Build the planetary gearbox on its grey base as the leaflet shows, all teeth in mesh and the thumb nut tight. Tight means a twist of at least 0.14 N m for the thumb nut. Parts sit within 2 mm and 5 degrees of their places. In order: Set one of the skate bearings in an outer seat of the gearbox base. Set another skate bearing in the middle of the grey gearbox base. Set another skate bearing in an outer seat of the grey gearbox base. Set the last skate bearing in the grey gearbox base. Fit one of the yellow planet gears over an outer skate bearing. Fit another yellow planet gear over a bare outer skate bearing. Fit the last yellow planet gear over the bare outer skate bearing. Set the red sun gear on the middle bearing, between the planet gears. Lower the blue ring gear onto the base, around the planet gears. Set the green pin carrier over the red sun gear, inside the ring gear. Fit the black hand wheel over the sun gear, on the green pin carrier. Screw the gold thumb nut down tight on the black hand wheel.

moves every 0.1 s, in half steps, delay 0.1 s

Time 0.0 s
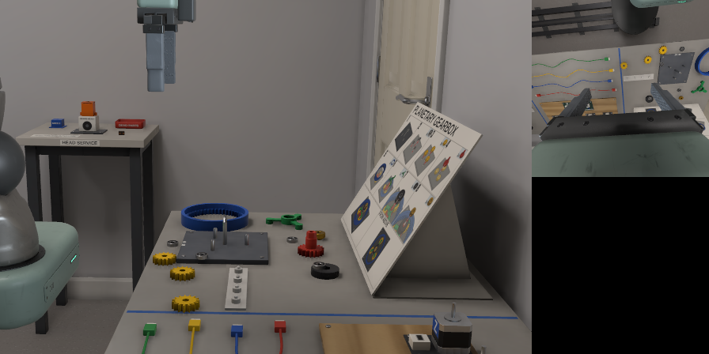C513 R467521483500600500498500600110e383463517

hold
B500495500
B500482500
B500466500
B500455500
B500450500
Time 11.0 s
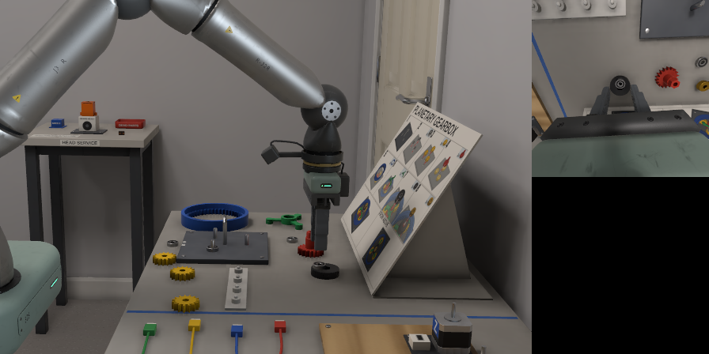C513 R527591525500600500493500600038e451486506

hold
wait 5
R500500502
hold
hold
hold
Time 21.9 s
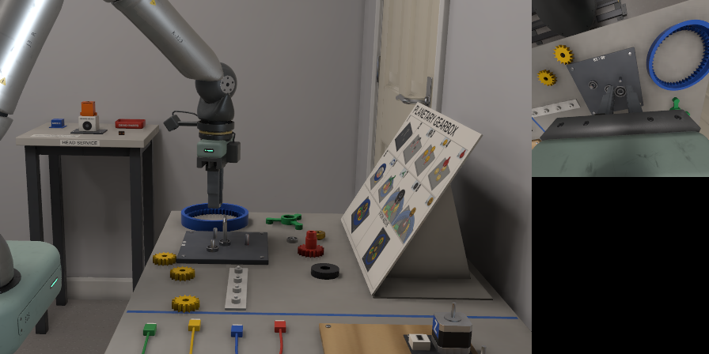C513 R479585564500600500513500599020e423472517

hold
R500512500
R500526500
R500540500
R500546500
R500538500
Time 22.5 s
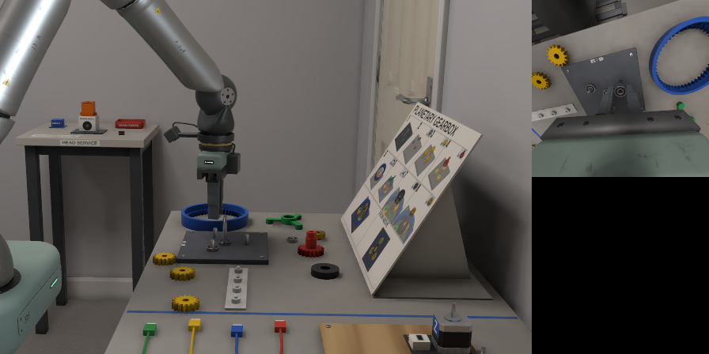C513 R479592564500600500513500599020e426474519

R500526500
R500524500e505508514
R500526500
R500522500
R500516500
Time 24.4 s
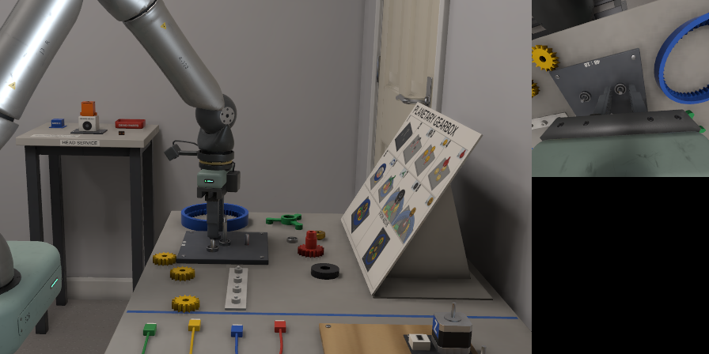C513 R479598564500600500514500599030e429477523

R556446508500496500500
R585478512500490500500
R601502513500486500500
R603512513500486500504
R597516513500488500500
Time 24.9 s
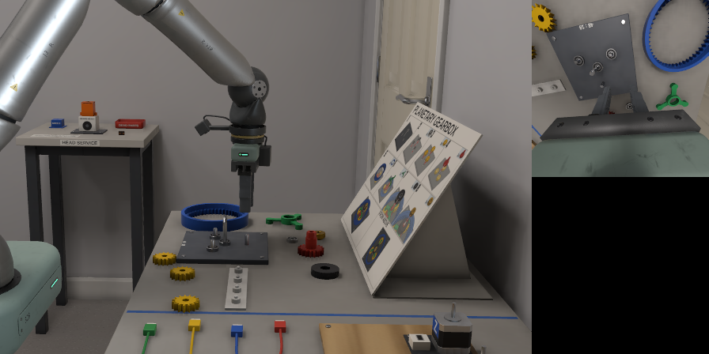C513 R497587566500600500507500600033e435480522

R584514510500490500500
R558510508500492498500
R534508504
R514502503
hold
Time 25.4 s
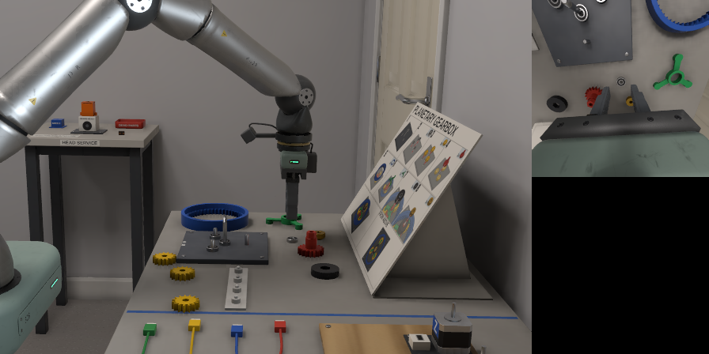C513 R516590569500600500499500600037e448491526

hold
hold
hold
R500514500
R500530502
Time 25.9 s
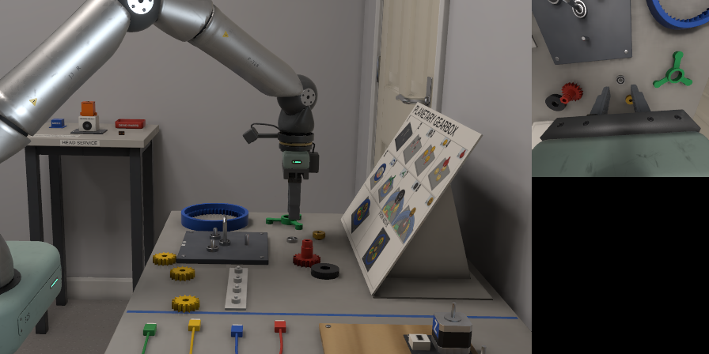C513 R517590569500600500499500600037e448491526

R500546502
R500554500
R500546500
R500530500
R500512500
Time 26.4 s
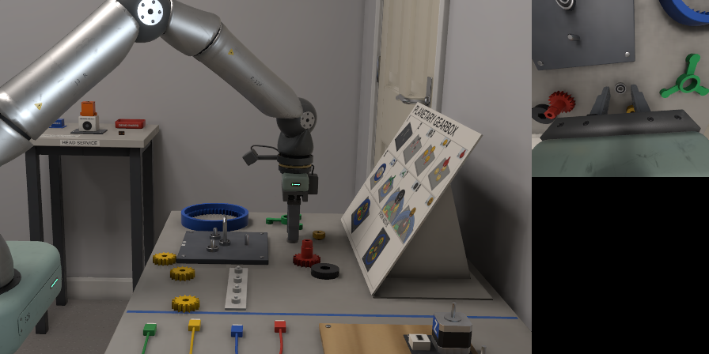C513 R517602569500600500499500600037e452496528

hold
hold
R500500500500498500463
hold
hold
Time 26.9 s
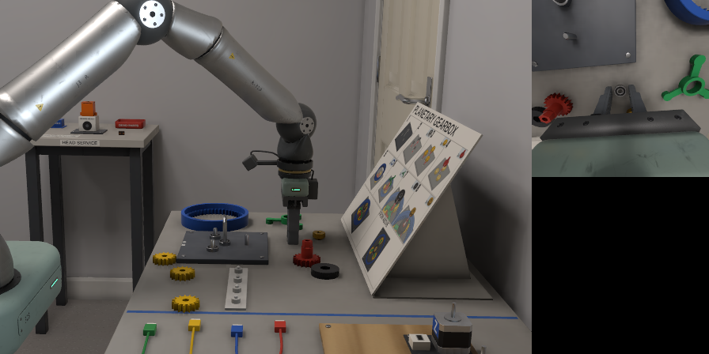C513 R517604569500600500498500600021e452496528

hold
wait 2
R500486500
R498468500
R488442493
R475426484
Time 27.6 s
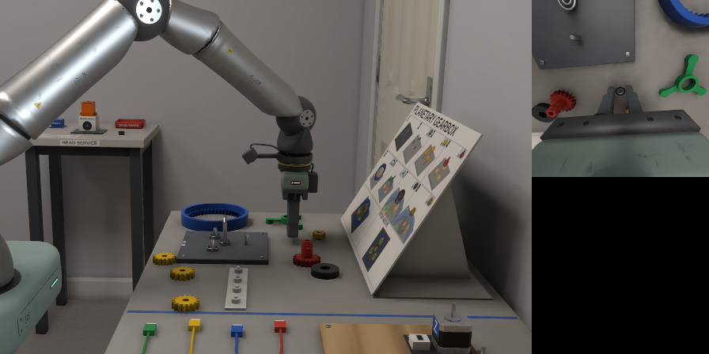C513 R516599569500600500498500600021e451495528

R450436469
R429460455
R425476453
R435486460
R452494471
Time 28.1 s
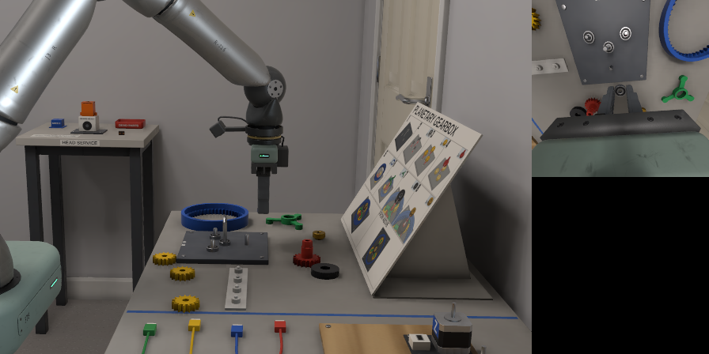C513 R500586559501600500498500600021e437480519

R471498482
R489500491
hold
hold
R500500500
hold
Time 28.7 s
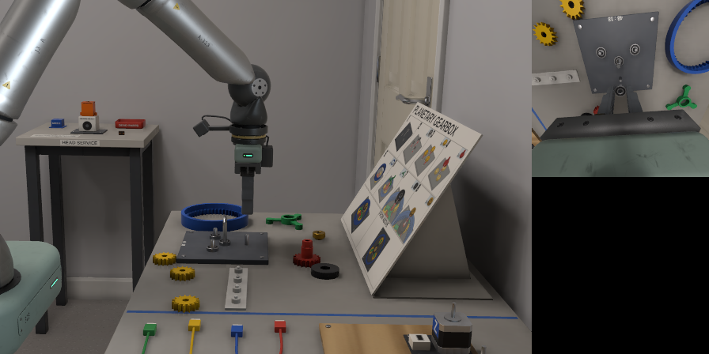C513 R495585555500600500498500600021e431476516

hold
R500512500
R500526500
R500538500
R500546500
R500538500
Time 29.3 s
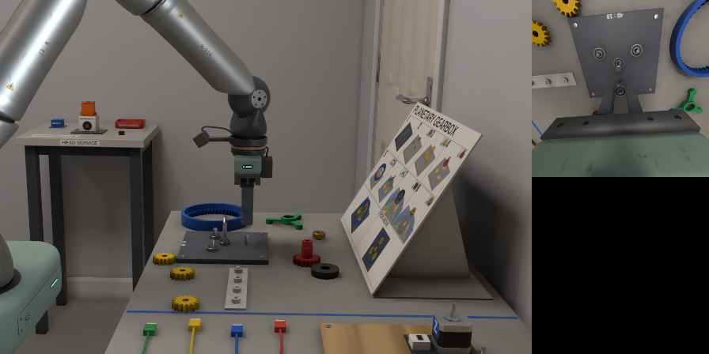C513 R495592555500600500498500600021e433477517

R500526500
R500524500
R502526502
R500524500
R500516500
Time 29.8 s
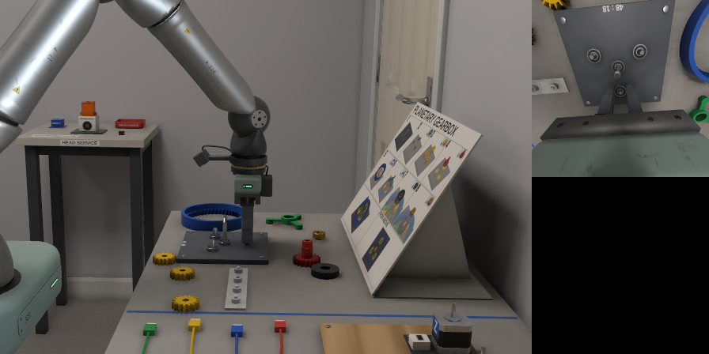C513 R495600555500600500498500600021e437480519

R500508500
hold
hold
R500502500500502500510
hold
R500502500500500500500
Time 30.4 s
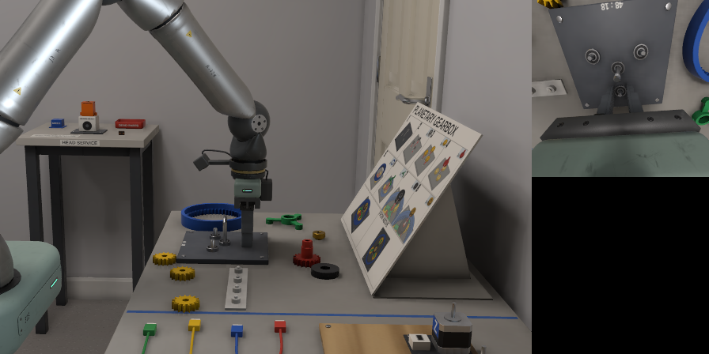C513 R495601555500600500499500600031e438481520

hold
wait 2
R500486500
R500468500
R498444500
R494428498500500500504
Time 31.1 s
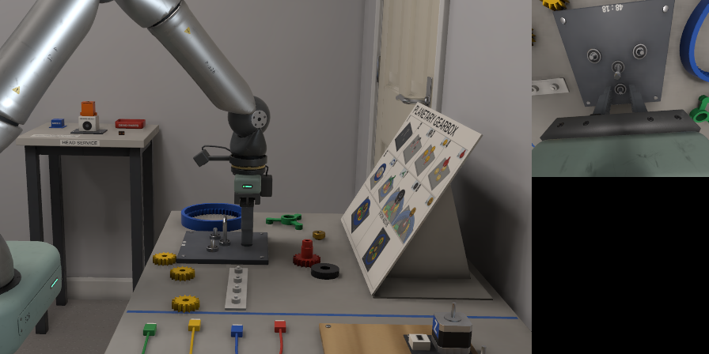C513 R495598555500600500498500600031e437480519

R477432486
R454450475500500500507
R434482463
R421508457500500502508
R413518454
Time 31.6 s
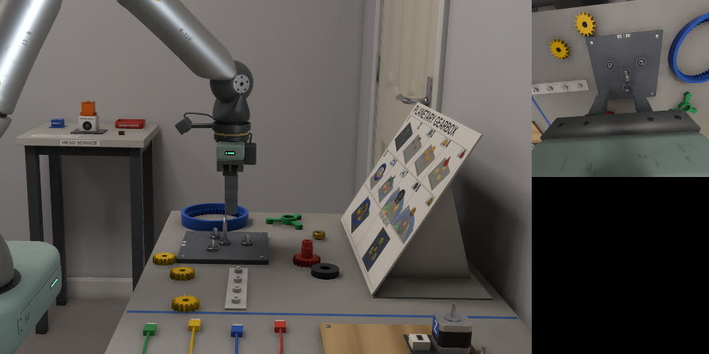C513 R485584550501600500498500600042e423471511

R411520452500500500506
R421518457
R432516463
R452510475
R473506484
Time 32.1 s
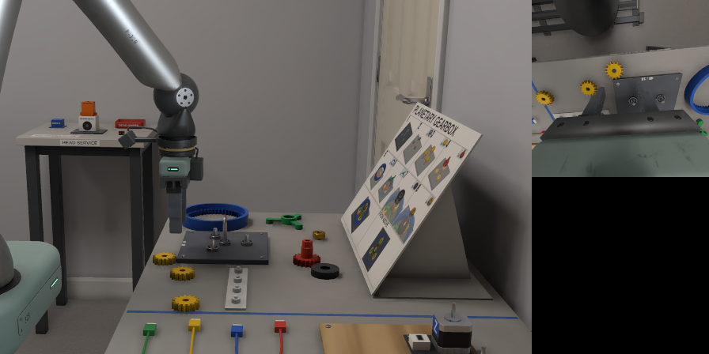C513 R463589538500600500498500600056e409465504

R488504493
R496500498500500502503
hold
R502500500
hold
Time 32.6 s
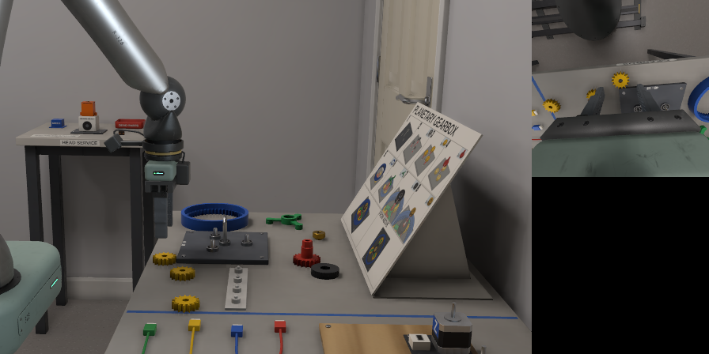C513 R459590536500600500498500600059e407465502

hold
hold
R500514502
R500530502
R500548500
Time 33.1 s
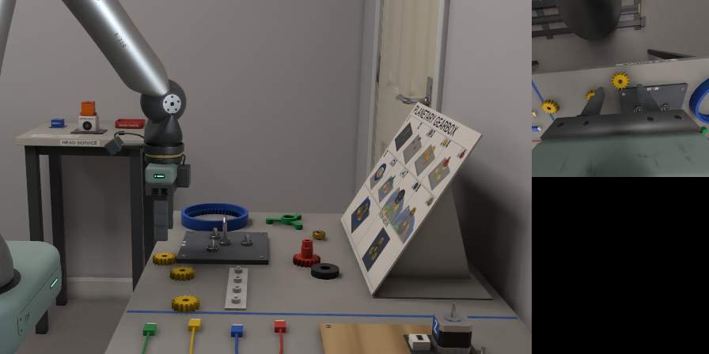C513 R459592536500600500498500600059e408465503

R500558500
R500548500
R500530500
R500514500500500498500
hold
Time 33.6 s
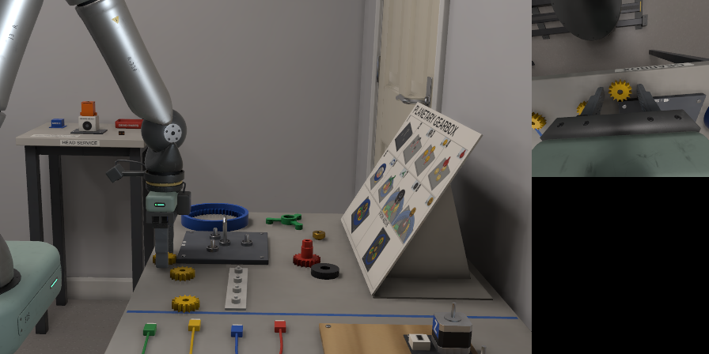C513 R459603536500600500498500600059e418468509

hold
R500498500500500500460
R500500500500500500460
R500500500500500500460
R500500500500500500490
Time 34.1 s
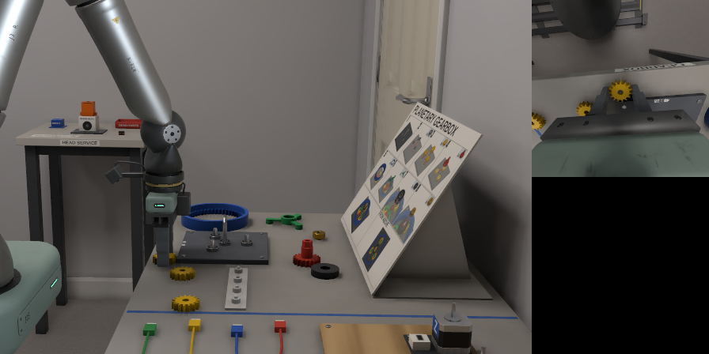C513 R459603536500600500498500600040e418469509

R500500500500500500490
R500500500500500500490
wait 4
R500488500
R500472502
R505448508
R515432519500504500500
R531438542500520500500
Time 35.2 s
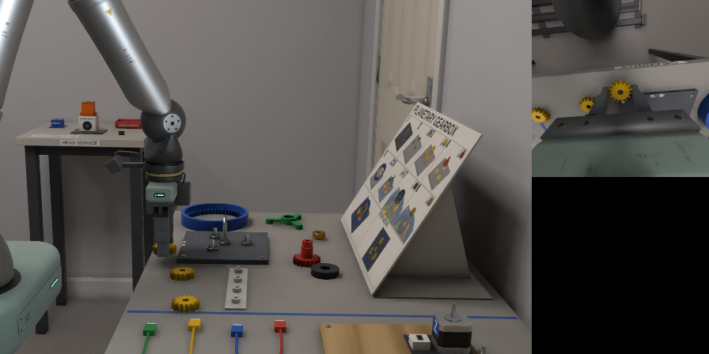C513 R460597537500600500498500600040e413467506

R548456565498536502500
R555474576498544502500
R557484578500544500500
R551488570502540498500
R542490557502534498500
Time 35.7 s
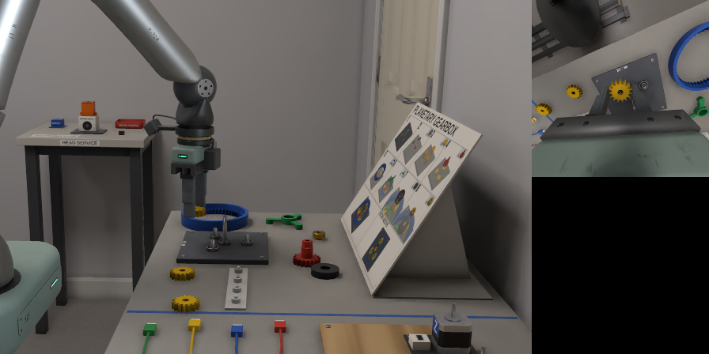C513 R472585554499600499530501595040e417469512

R529494540500522498500
R518498525500512500500
R507498511502506500500
hold
hold
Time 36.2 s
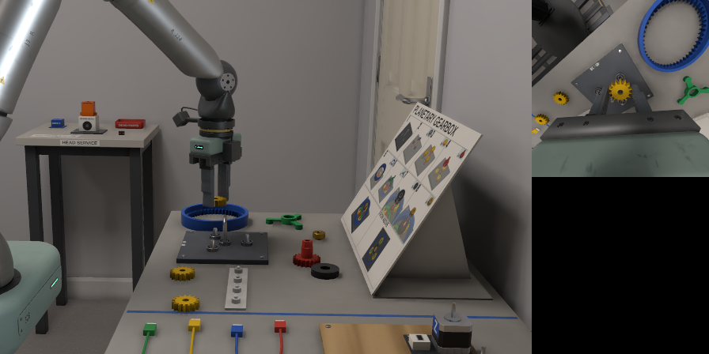C513 R479584564500600500548500588040e422472518

R500500500
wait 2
R500514500
R500530500
R500546500
R500552500
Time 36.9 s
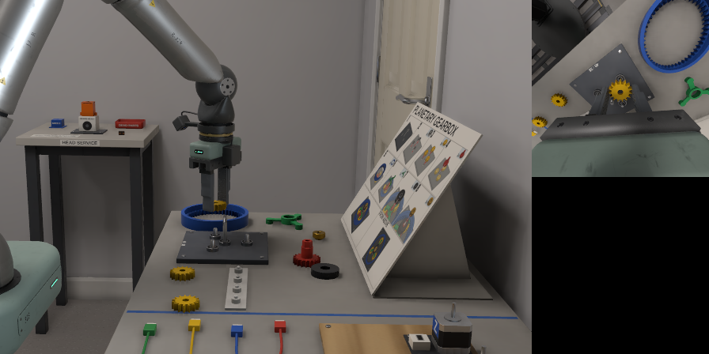C513 R479587564500600500548500588040e423473519

R500542500
R500528500
R500522500
R500522500
R500520500
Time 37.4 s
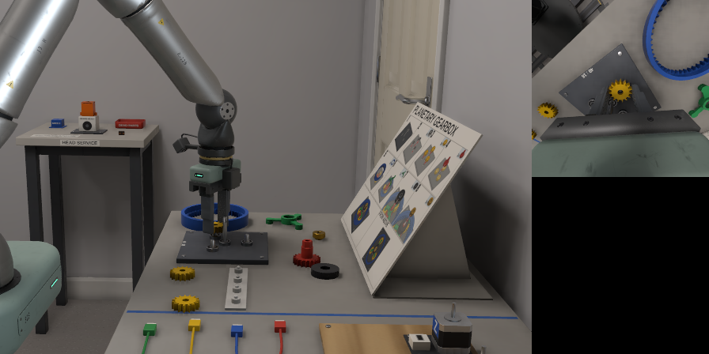C513 R479598564500600500548500588040e428476523

R500516500
R500510500
hold
hold
R500502500498500500510
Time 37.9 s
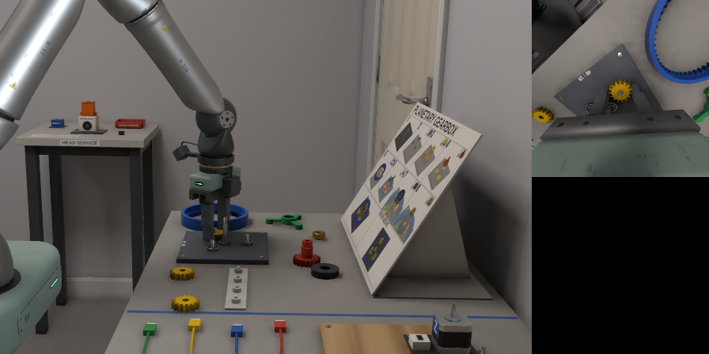C513 R479601564500600500548500588040e430478524

hold
R500502500500500500500
hold
hold
hold
R500488500
